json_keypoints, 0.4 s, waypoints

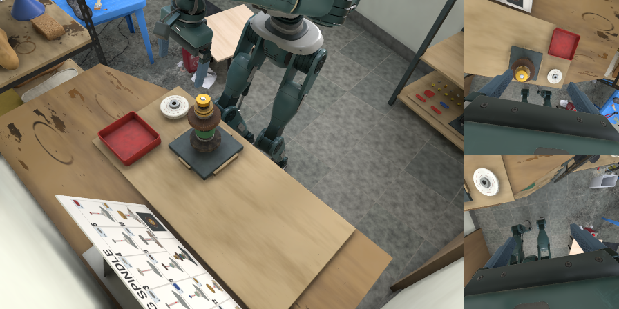R 369 -194 260, 0 0 -100, 0 -100 0, 110. L 587 123 322, 16 -12 -98, -5 -99 11, 110. Base. Camera 975 597 857, -44 -35 -83, -66 75 3
{"right": {"points": [368.6, -194.0, 380.0, 368.6, -129.0, 260.0, 368.5, -259.0, 260.0]}, "left": {"points": [567.7, 137.8, 439.3, 583.5, 58.8, 329.1, 590.0, 187.8, 314.2]}, "base": [0.0, 0.0, 0.000]}

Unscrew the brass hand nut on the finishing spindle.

{"right": {"points": [368.5, -194.0, 380.5, 368.5, -129.0, 260.6, 368.4, -259.0, 260.5]}, "left": {"points": [565.9, 162.7, 428.6, 567.4, 98.1, 308.4, 564.2, 228.0, 308.8]}, "base": [0.2, 0.2, 0.000]}
